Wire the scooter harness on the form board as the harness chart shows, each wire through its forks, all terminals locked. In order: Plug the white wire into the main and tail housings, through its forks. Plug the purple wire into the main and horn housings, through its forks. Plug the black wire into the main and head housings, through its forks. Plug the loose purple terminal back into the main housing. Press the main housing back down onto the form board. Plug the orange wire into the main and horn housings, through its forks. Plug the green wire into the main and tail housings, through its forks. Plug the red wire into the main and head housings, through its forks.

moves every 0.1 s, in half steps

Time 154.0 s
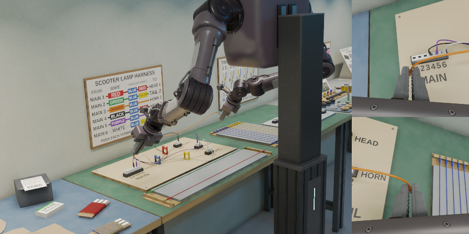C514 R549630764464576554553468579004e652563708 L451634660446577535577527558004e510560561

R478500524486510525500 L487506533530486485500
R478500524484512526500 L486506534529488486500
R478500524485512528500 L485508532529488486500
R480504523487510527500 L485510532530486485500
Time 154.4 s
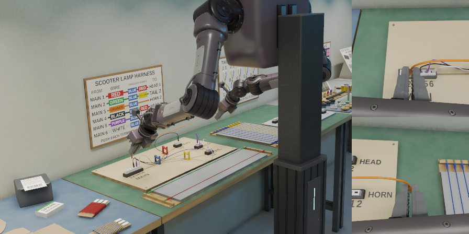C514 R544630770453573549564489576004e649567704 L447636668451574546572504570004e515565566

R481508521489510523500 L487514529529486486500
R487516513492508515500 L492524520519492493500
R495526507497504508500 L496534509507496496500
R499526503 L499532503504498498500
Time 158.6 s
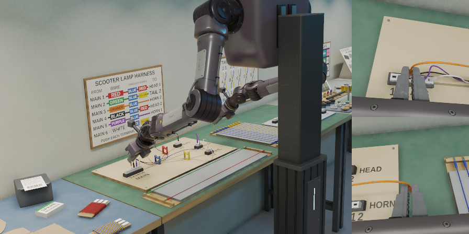C514 R541637773448571548568500574004e644570703 L445645672452570553568492573004e517570573

L500502500504498496500
L499504498509498491500
L500506496509500491500
L500508496506500495500
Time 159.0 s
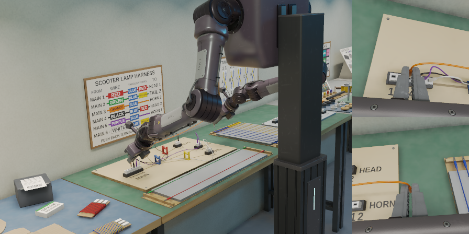C514 R541637773448571548568500574004e644570703 L445646672455570556567485573004e517570573

L501508497503500496500
L502506499
L502508499
L502508499
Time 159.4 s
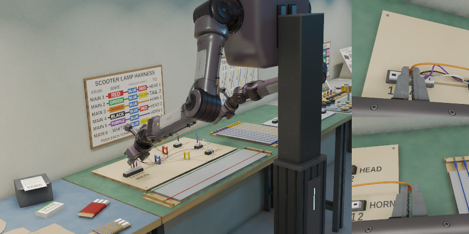C514 R541637773448571548568500574004e644570703 L445648671456570557567483573004e517570574

hold
hold
hold
L502502499498500501500
L504504498497500504500
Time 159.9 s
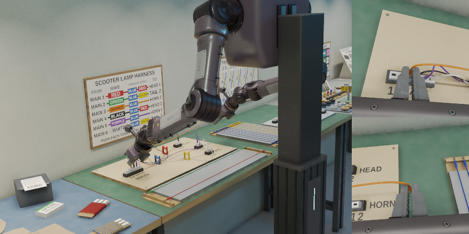C514 R541637773448571548568500574004e644570703 L445649672456570556567484573004e517571574

L504506498494500505500
L504506498492500506500
L504506498
hold
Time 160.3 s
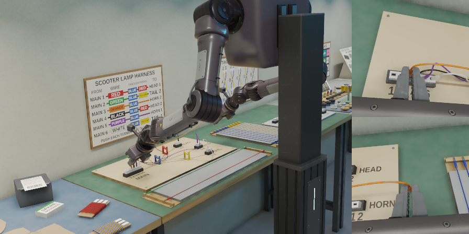C514 R541637773448571548568500574004e644570703 L445649672453570554567489573004e517571575

hold
hold
hold
hold
L504502498495500503500
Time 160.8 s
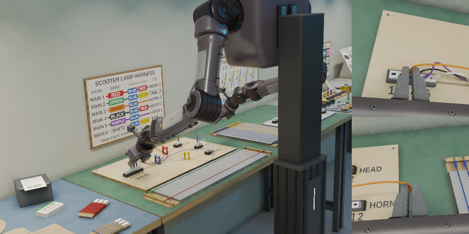C514 R541637773448571548568500574004e644570703 L445650672453570554567489573004e517571575

L504506500490500507500
L506516499489500510500
L506526499490500507500
L506526499493500504500
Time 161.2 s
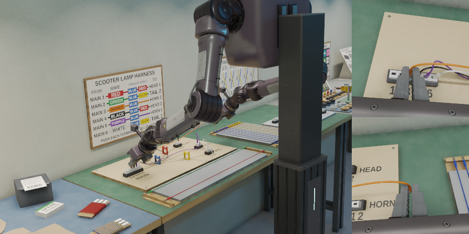C514 R542637773448571548568500574004e644570703 L446651672448570549567498574004e518572577

L505518497
L504504498497502495500
L502496499499502494500
L500494500
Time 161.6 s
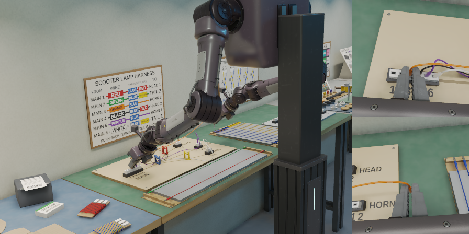C514 R541638773448571548568500574004e644570703 L446651672449571548568498574004e518572577

L500494500502500499500
hold
hold
hold
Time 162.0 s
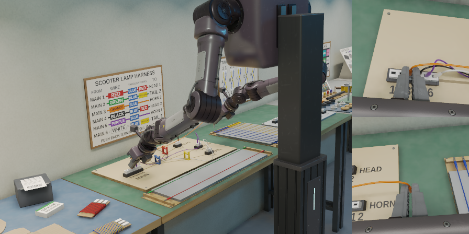C514 R541637773448571548568500574004e644570703 L446651672449571549568498574004e517572577

L501496502499500503500
L501498502497500504510
L500498500499500503504
hold
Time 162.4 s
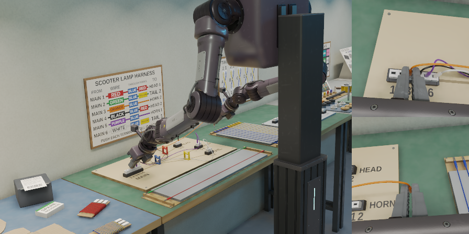C514 R541637773448571548568500574004e644570703 L446651672449571548567499574004e517572577

L499500498
hold
hold
hold
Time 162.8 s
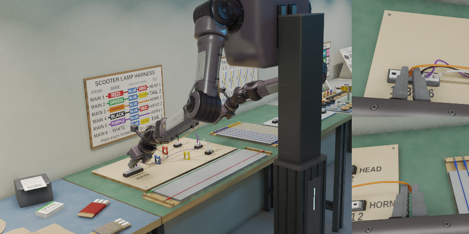C514 R541637773448571548568500574004e644570703 L445651672448571548567499574007e517572577

hold
hold
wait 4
L504500496
L508500494
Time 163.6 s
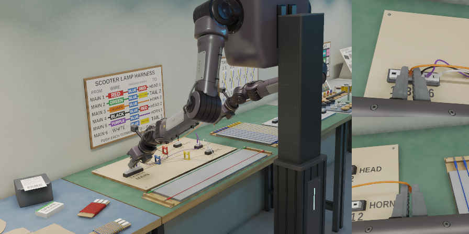C514 R541637773448571548568500574004e644570703 L446651672448571548567499574007e518572577

L511500490
L511500490e497496490
L509498491
L509496491
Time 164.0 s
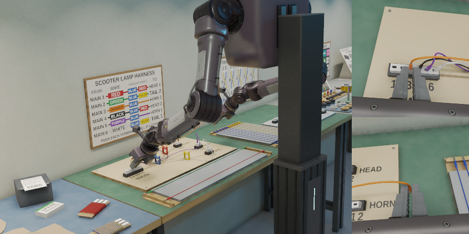C514 R541637773448571548568500574004e644570703 L448652670448571548568499574007e518571575

L513486487
L520476486
L529462499494500492500
L539452516486500485500
